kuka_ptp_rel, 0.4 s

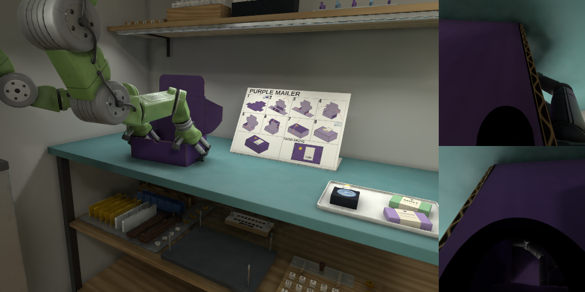R joints -6 -18 34 77 17 -77 -66, 530 -165 8, 47 -2 -88, -7 100 -6, 5, tips 16 -17 131, 18 4 126, -18 4 130, -18 -17 130. L joints -27 -17 38 72 9 -85 -29, 501 56 12, 44 7 -89, -13 99 2, 8, tips 18 13 129, 18 -11 125, -18 -11 127, -18 13 130. Torso joints 835. Base. Camera -308 -733 320, 84 47 -25, 50 -87 3

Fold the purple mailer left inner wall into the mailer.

R: GRIP(0.0)
L: GRIP(12.2)
L: SET_thumb({thumb_x 0.0, thumb_y 3.2, thumb_z 0.3})
L: SET_index({index_x 0.0, index_y -0.5, index_z 0.5})
L: SET_middle({middle_x 0.0, middle_y -1.1, middle_z 0.2})
L: SET_ring({ring_x 0.0, ring_y 2.7, ring_z -0.3})
